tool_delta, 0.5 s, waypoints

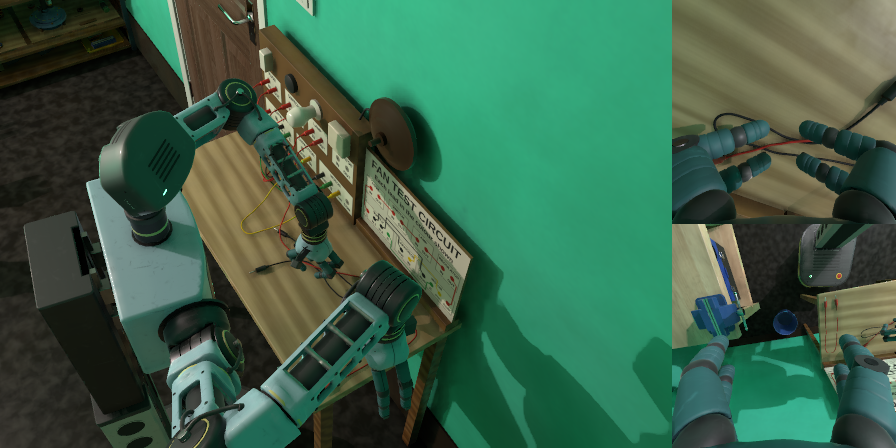R 82 946 479, 0 100 0, -39 0 92, 112, tips 19 -66 131, 19 66 131, -19 66 131, -19 -66 131. L -29 1335 945, 0 100 -3, -86 2 51, 25, tips 19 21 109, 19 -20 109, -19 -20 109, -19 20 109. Base. Camera 1382, 1 77 63, 100 -2 0

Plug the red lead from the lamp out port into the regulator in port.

R499500500500500500500 L452459499494505607499t500500500i500500500m500499501r500500500 B500500500
